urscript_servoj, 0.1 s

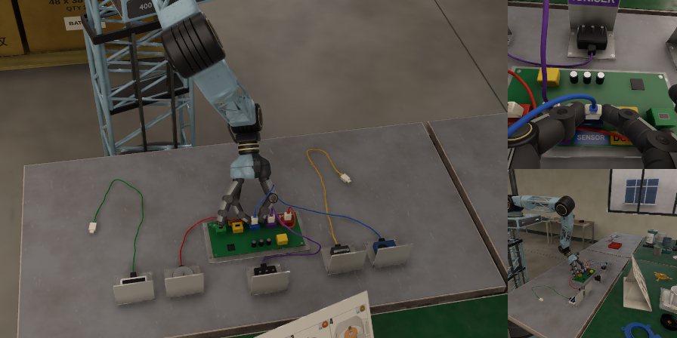R joints 11 86 24 118 23 -79 70, 639 56 55, 72 -24 -65, -30 -95 2, 12, tips 0 -19 175, 30 95 176, 0 17 177, -30 95 176. Torso joints 779. Camera 1680 -547 1569, -59 33 -74, 45 89 4
servoj([0.1957, 1.5015, 0.4273, 2.0615, 0.3976, -1.3748, 1.2223])
rq_move(234)
set_thumb([0.000, -0.019, 0.175])
set_index([0.030, 0.095, 0.176])
set_middle([0.000, 0.017, 0.177])
set_ring([-0.030, 0.095, 0.176])
set_torso([0.779])

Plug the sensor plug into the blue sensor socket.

servoj([0.1963, 1.5052, 0.4241, 2.0585, 0.3947, -1.3686, 1.2218])
rq_move(255)
set_thumb([0.000, -0.003, 0.169])
set_index([0.030, 0.102, 0.173])
set_middle([0.000, -0.008, 0.166])
set_ring([-0.030, 0.102, 0.172])
